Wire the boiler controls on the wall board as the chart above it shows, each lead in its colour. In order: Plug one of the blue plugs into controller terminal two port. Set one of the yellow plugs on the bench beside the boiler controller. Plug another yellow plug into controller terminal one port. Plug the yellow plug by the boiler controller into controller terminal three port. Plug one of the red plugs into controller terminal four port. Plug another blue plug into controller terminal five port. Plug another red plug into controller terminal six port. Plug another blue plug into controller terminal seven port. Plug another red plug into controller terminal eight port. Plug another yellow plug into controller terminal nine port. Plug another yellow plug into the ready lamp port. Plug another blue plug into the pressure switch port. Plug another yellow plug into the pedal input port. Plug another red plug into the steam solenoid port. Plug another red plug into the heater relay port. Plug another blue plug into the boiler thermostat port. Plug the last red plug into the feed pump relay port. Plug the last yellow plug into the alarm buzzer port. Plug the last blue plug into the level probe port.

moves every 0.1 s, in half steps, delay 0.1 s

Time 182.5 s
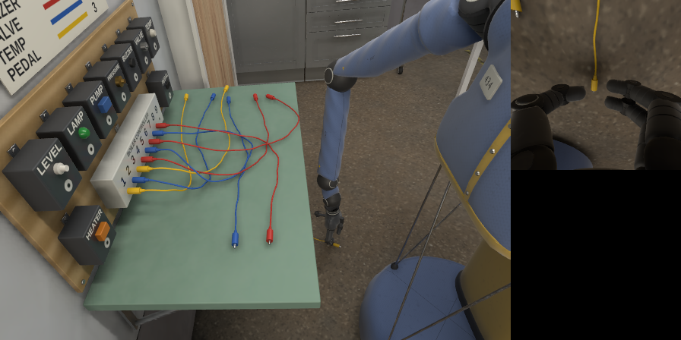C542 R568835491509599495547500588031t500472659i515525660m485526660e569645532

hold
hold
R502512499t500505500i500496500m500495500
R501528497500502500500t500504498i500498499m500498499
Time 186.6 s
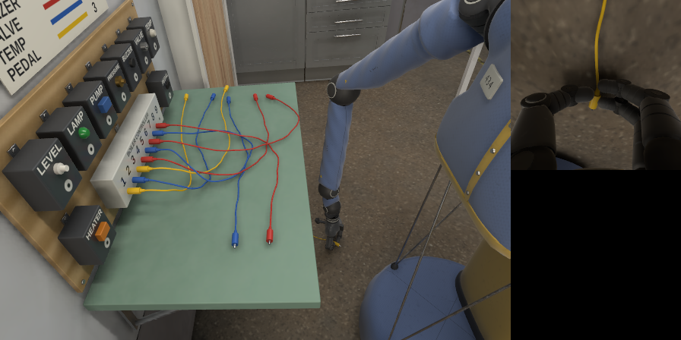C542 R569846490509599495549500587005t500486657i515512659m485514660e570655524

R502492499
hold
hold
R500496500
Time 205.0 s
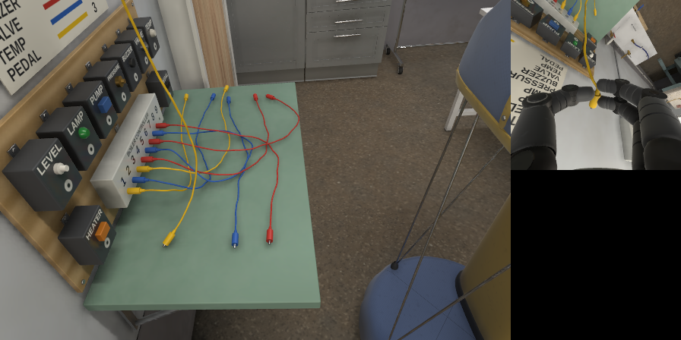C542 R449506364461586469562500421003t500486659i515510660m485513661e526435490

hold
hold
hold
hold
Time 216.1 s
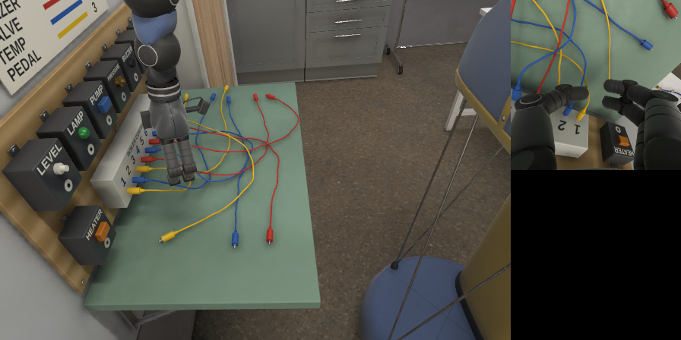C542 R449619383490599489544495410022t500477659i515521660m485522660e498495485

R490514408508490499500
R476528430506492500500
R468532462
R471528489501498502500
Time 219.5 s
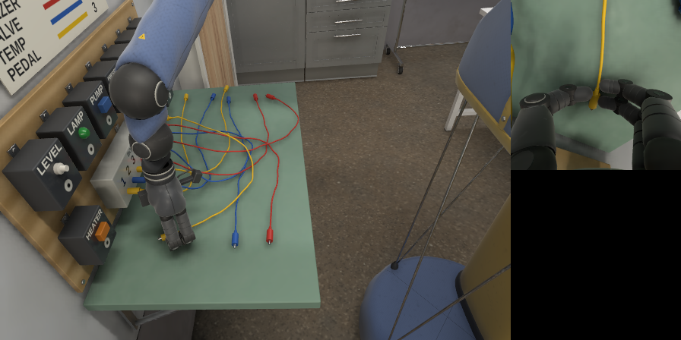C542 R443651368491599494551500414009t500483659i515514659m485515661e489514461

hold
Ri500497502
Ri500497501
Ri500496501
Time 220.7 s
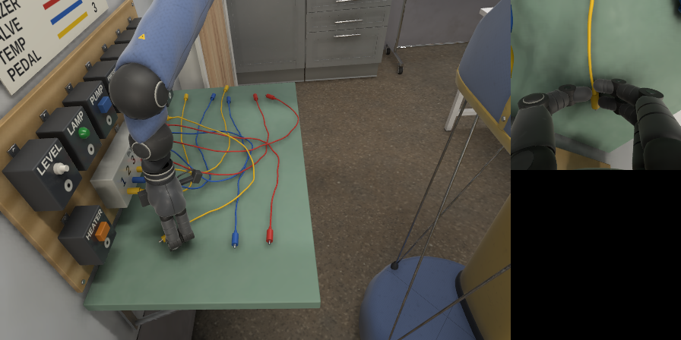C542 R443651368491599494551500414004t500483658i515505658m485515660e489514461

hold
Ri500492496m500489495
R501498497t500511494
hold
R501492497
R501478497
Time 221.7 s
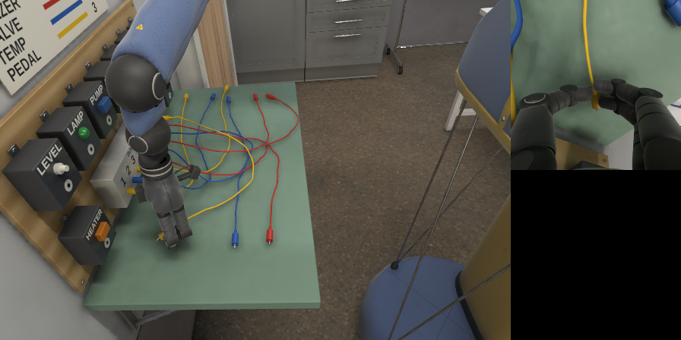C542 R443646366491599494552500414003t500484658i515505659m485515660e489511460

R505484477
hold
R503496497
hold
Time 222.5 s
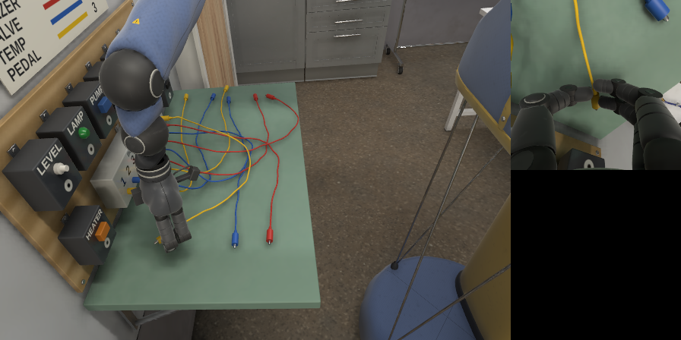C542 R444642362491599494552500414003t500484658i515504659m485515661e489510457

R508402512500524500500t500513493i500491495m500488494e508442518
R511390513500530500500m500487493
R511390515500534500500t500515491i500489493m500485492
R510388518502536499500t500517490i500488492m500484491
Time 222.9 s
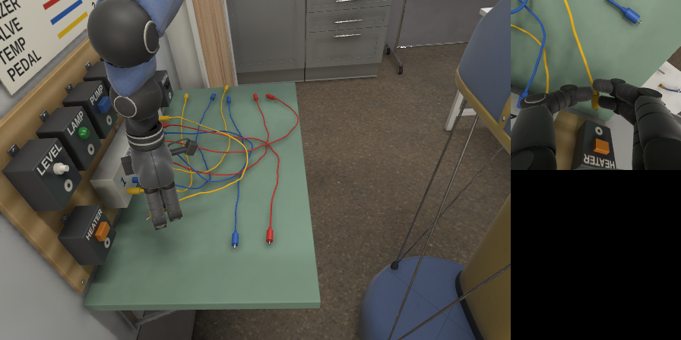C542 R445623364490599495538499408002t500485658i515504659m485515661e491498462

R510388516502536499500i500487492m500483491e515436512
R509386514500536500500e522406501
R505392515500534500500e525402498
R481418513502528499500e521416482
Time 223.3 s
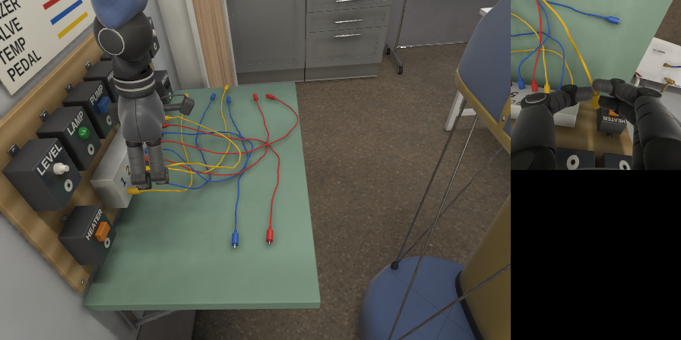C542 R446600368488599498512499401001t500485658i515503659m485515661e495482466

R454448509502520499500e512446473
R442480505502510499500m500484491e502482474
R450500502500504500500t500513493i500491495m500487493e494508481
R473504501i500490494m500486493
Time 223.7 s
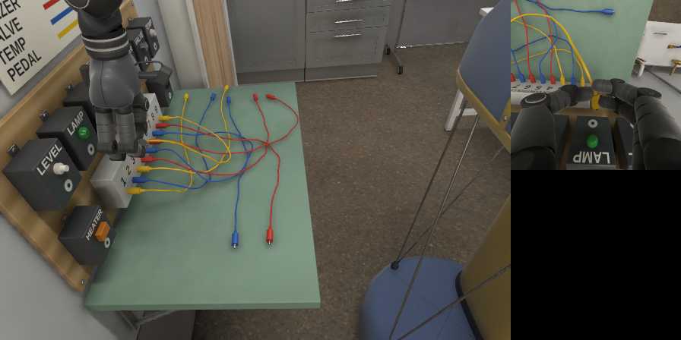C542 R439588371488599500497500400001t500485658i515503659m485515661e498470462

Ri500491495
Rm500487493
hold
hold
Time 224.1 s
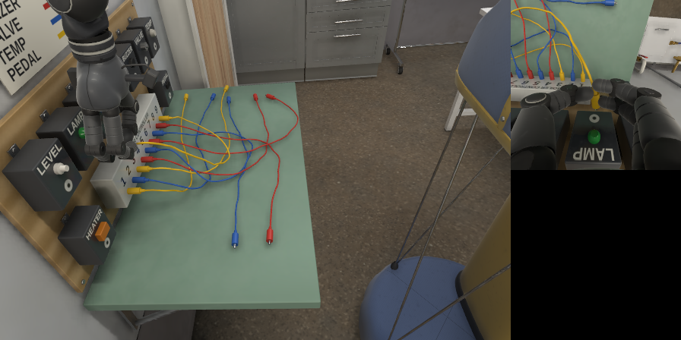C542 R435589371488599500497500400002t500485658i515504660m485515661e497471461

hold
hold
hold
hold
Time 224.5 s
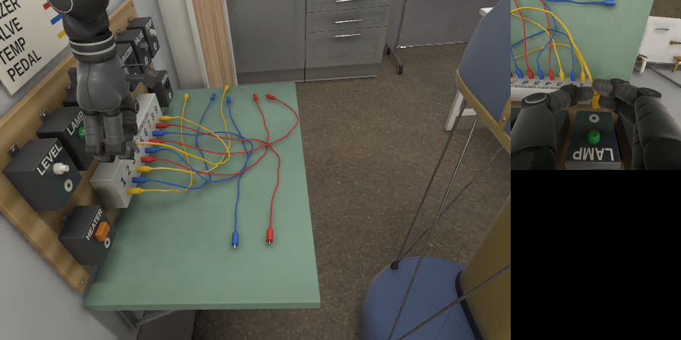C542 R435589371488599500497500400002t500485658i515504660m485515661e497471461

R497498497500506500500
R489500498500512500500
R482500496499514498500
R477500495497514499500
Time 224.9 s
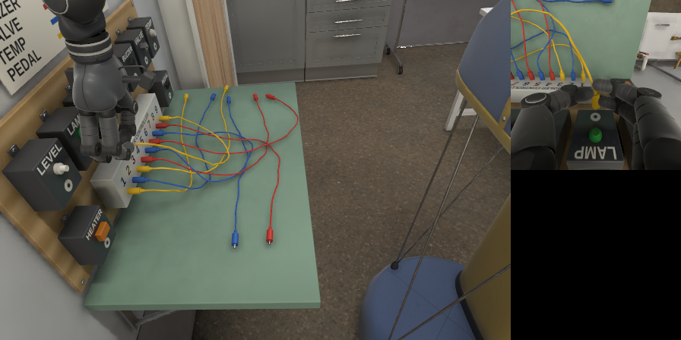C542 R433589371488599501491500400002t500485658i515504660m485515661e497471460

R478500497498510501500
R480498498
R485496499
R485496499
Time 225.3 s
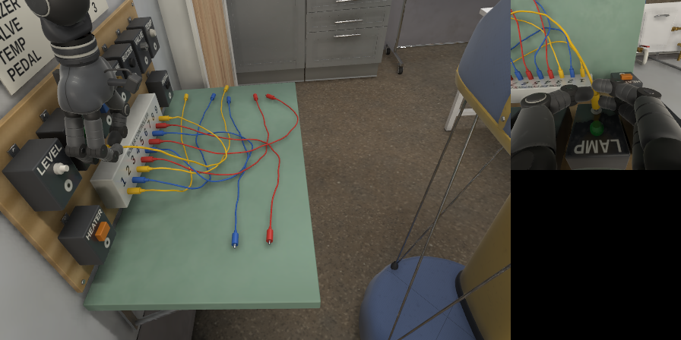C542 R428589371489599500485498401002t500485658i515503660m485515661e496473458

R482498498t500515491i500490493m500485492
R482500498t500516490i500488492m500484491
Rt500518489i500487492m500483491
Ri500487492
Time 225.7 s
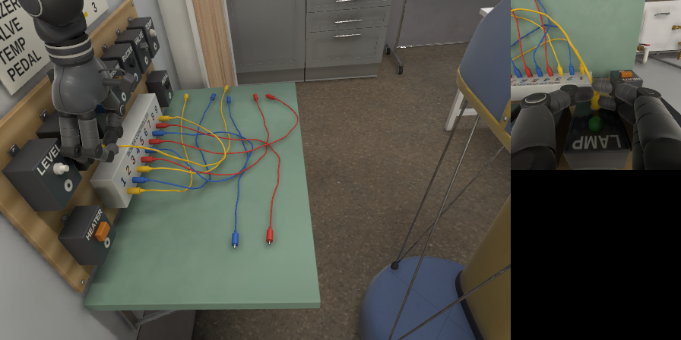C542 R427589371488599500486499401001t500485658i515503659m485514661e495474457

R487500500
hold
Rt500517489i500488492
R496500499t500512492i500495495m500489493
R502500499t500501498i500508499m500499497
R503498501t500493501i500514500m500506499
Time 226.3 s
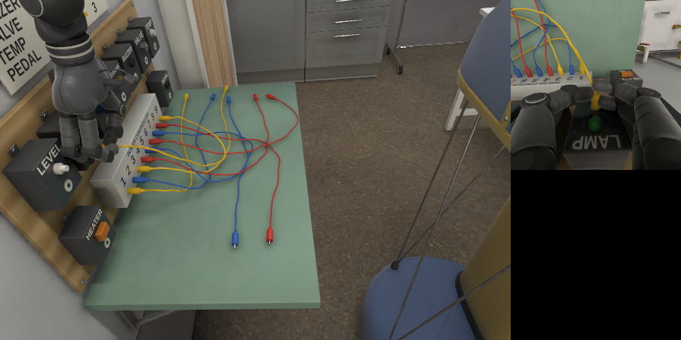C542 R427589371488599500485498401001t500485658i515503659m485514661e495474457

R503498501t500492502i500516502m500507500
R503496503t500492502i500513502m500506500
R507494502t500497500i500506501m500505500
R519488500m500503500e503492501
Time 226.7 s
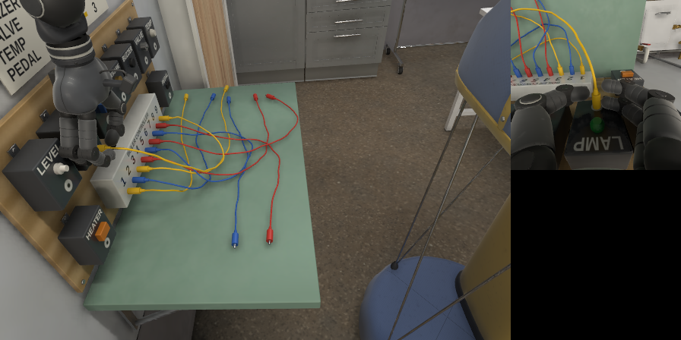C542 R426590371488599500486498401020t500477659i515519660m485521660e495474458

R533482497t500501500m500500501
R554468497t500501500m500498500
R572460495502498499500
R587470496502490499500e514476529
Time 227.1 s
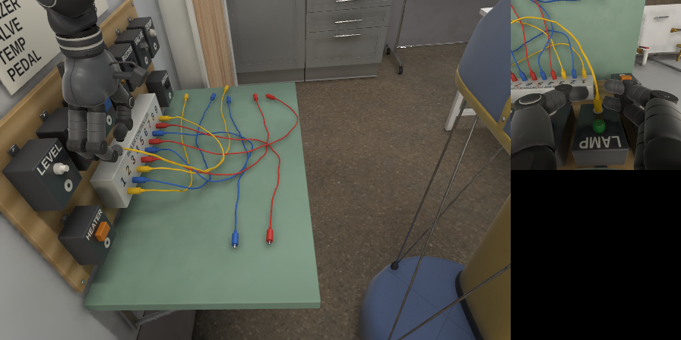C542 R433586372488599500486498401022t500477659i515521660m485522660e497470461

R597490495501478497500e513484532
R595516495501470497500e508500529
R587534496501466497500e502512525
R582542493501462497500e499516522
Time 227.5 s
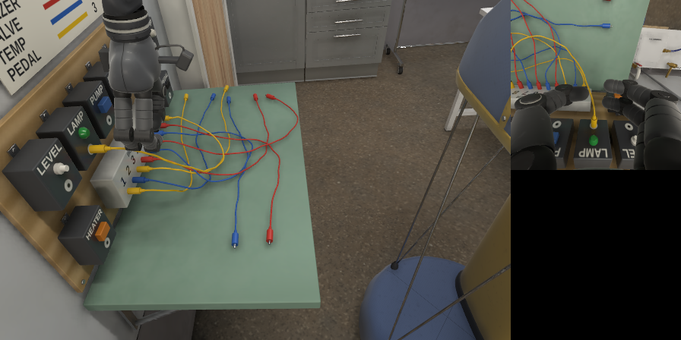C542 R452584371488599499499499400021t500477659i515521660m485521660e500466468

R582542493501462497500e498516520
R580540494499462498500e498518518
R577538495499462498500
R572540495501462497500
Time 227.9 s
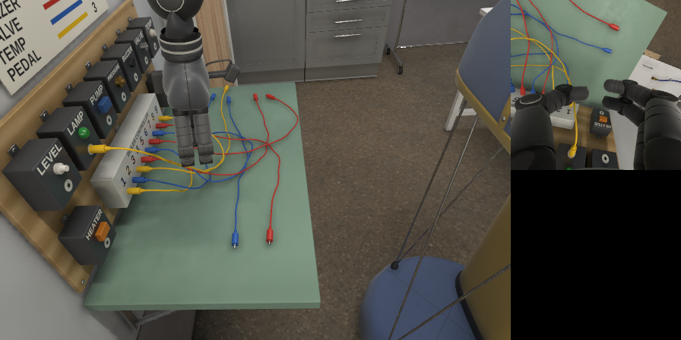C542 R469593370489599496527499404021t500477659i515521660m485521660e500468471

R565542493502462499500
R555540494500464500500
R551540495499462498500e496522506
R543540496499462498500
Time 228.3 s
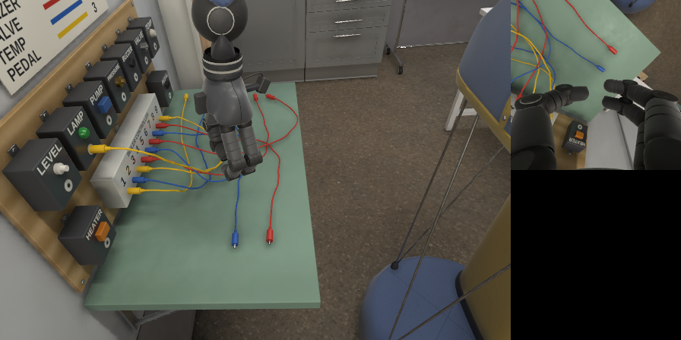C542 R483602369491599494552500415021t500477659i515521660m485521660e499473472

R535540497500464500500
R526540495500464500500
R520540496502462499500
R513540496500462500500
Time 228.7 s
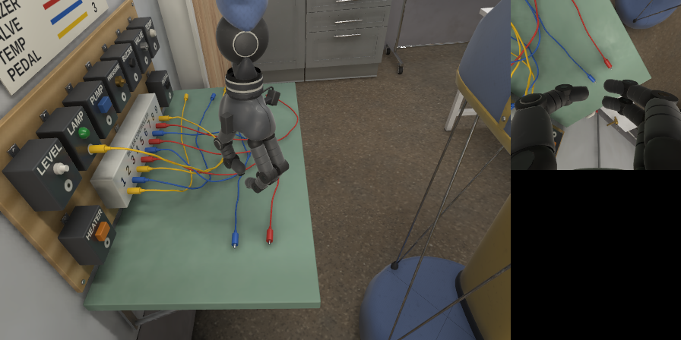C542 R490611368493599492574500432021t500477659i515521660m485521660e498477472

R507540496500464500500e492524496
R502540499500464500500e493522498
R501540497500462500500e493524498
R499540496500462500500
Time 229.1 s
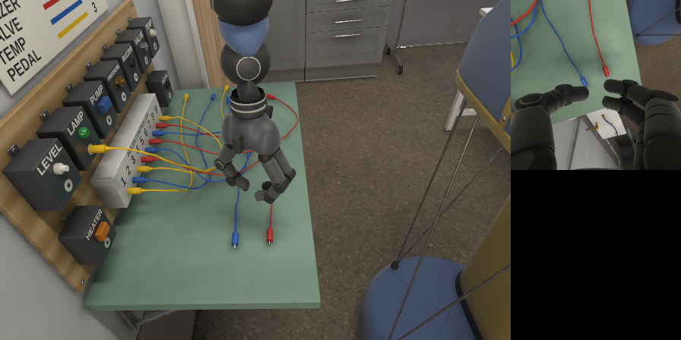C542 R492620368496599491589500455021t500477659i515521660m485521660e496482470

R495540497500462500500t500495500i500504500m500504500
R491538497501464502500
R484540497499464503500
R465544497498466501500t500499500
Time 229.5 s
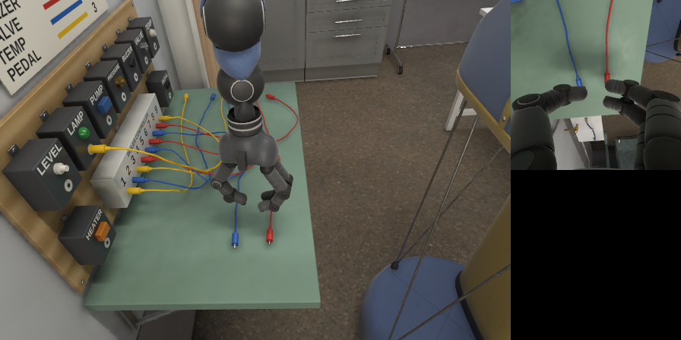C542 R490629368499600490598500482027t500474659i515524660m485524660e494487469

R449544498500472500500e492526488
R447538499501484502500e492520484
R460526499
R481512500
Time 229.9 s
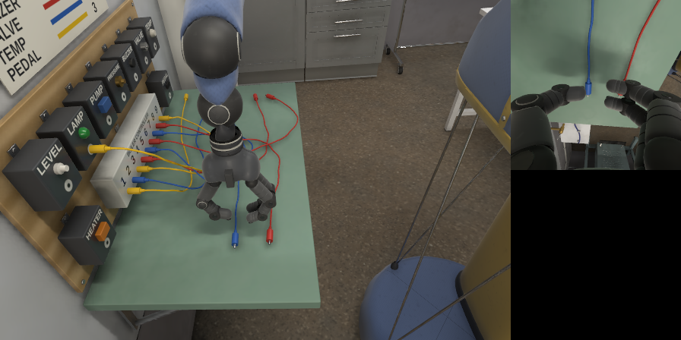C542 R481638368501599490600500502030t500473659i515525660m485525660e492492466

R496502499
hold
R501498497500500500500
R501498497
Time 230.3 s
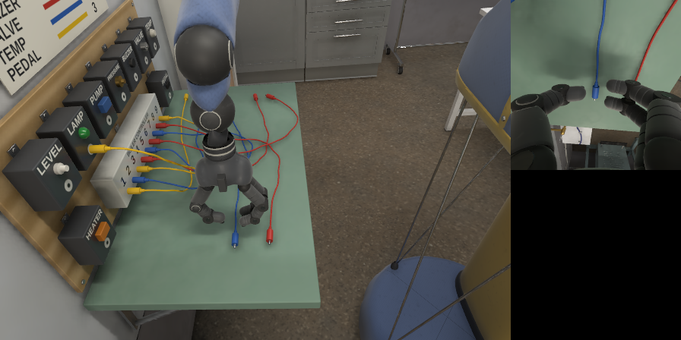C542 R478640368500599490600500502030t500473659i515525660m485525660e492494466

hold
hold
R503512491500502500500t500502500i500499500m500499500
R504528482500504500500t500506498i500496498m500496498
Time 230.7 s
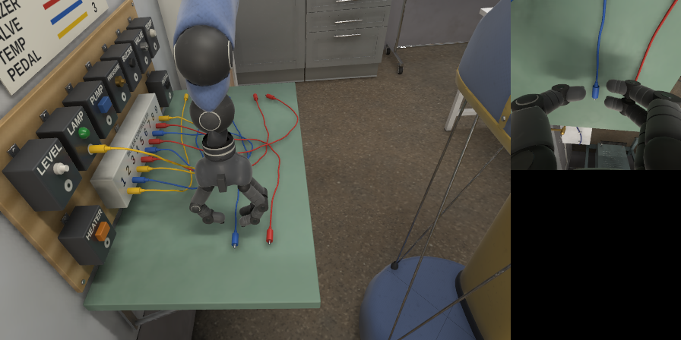C542 R478641368500599490600500502030t500473659i515525660m485525660e492494466

R505536484500504500500t500502499i500499499m500499499
R503534491t500505498i500496499m500496499
R501530497t500501501i500498501m500498501
R502526499t500502500i500498500m500498500
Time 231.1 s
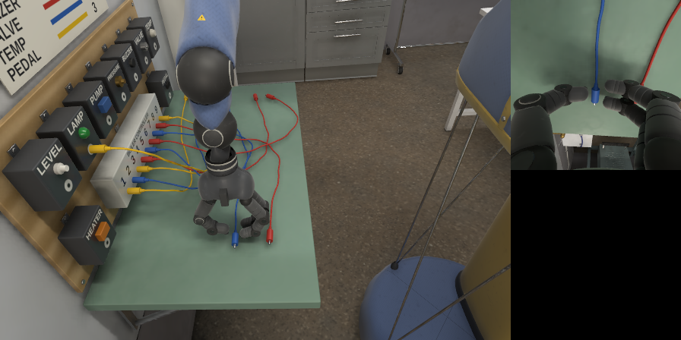C542 R478648365500599490600500500022t500478657i515522659m485522659e491500463

R502514499t500499501i500500501m500500501
Rt500502499i500497499m500497499
Rt500505497i500495499m500495498
Rt500509496i500493498m500492497
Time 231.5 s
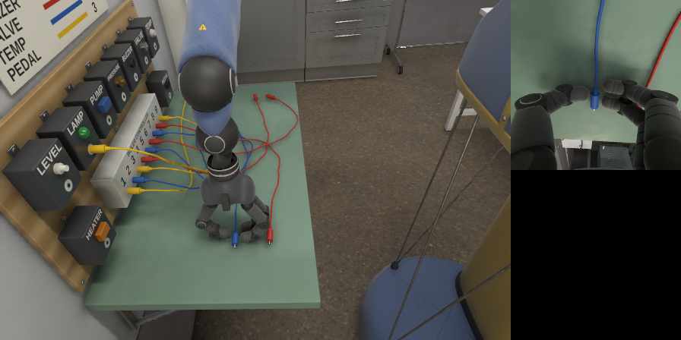C542 R479651365500599490600500500018t500479657i515519658m485520659e490503462

Rt500509496i500493498m500492497
Rt500507498i500494498m500493498
Rt500507498i500494499
R501496497t500507497m500493498
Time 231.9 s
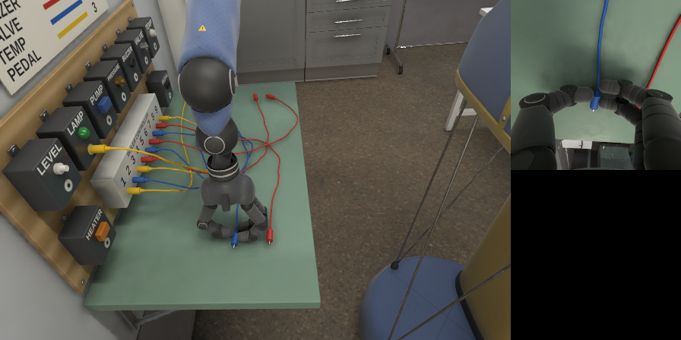C542 R478651365500599489600500500006t500485656i515513657m485515657e490503462

Rt500508497i500494499m500492498
Rt500509496i500494498m500491497
Ri500494497
Rt500510495i500493497m500490496
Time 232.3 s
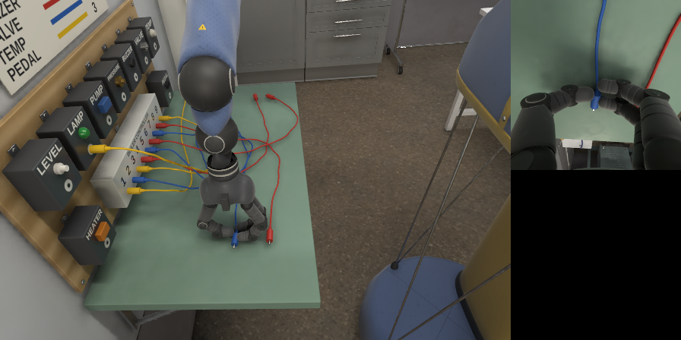C542 R478651365500599489600500500005t500486657i515511658m485515659e490503463

R501496497
R502486499
R502476499m500489496e503482501
R501470497
R503470497
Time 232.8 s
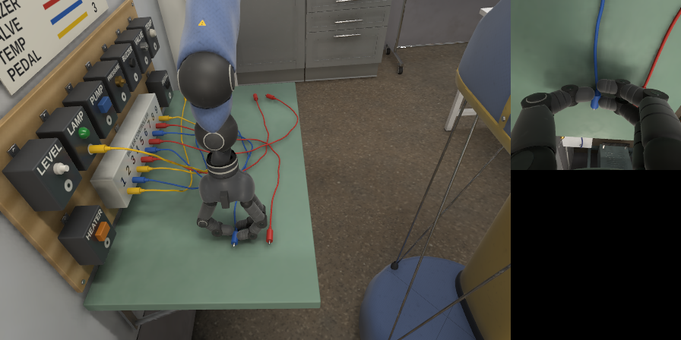C542 R478649366500599489600500500004t500486657i515510659m485515659e490500463

R504480499
hold
hold
hold
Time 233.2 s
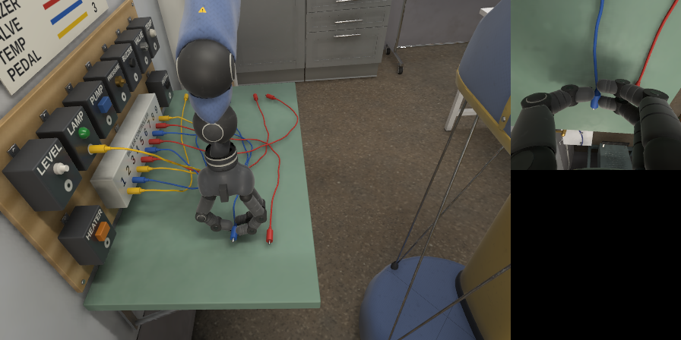C542 R479645365500599489600500500004t500486658i515510659m485515660e491498463

R501498497
hold
R501498497
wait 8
R516484499t500513493i500491496m500487494
R534468499t500516490i500489494m500485492
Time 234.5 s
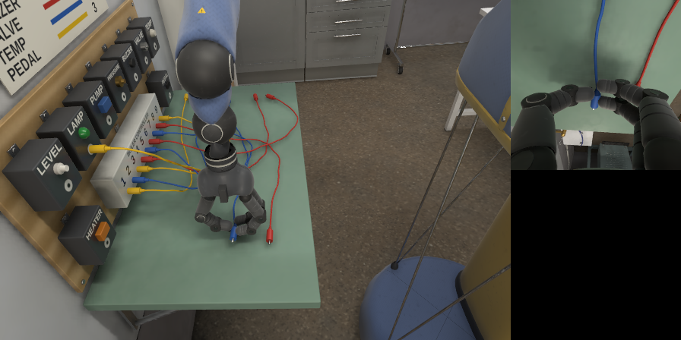C542 R478645365500599489600500500004t500486658i515510659m485514660e491498463

R550444504500508500500i500489494m500484492
R557424512500516500500t500515490e515452527
R544408525500526500500t500513493i500492496m500487494e522438541
R523404537502534499500t500514491i500491495m500485493
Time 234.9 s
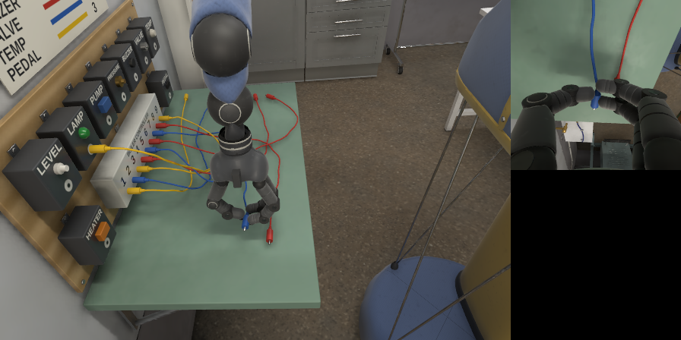C542 R487634367499599489600500494003t500487658i515509658m485515660e493490467

R501414542501538497500t500516490i500489494m500484492
R487428542501540497500t500517489i500488493m500483491
R476442542499540498500
R472450541500540500500e525472544
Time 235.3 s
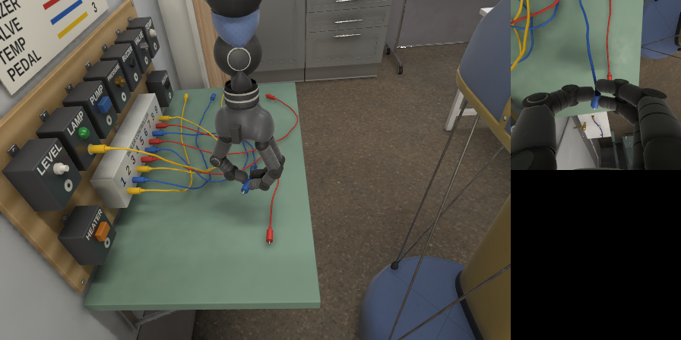C542 R489617375496599490595500467002t500487658i515509659m485515660e499479479

R466456543502540499500
R463458542502540499500
R462462543500540500500
R460464543500538500500
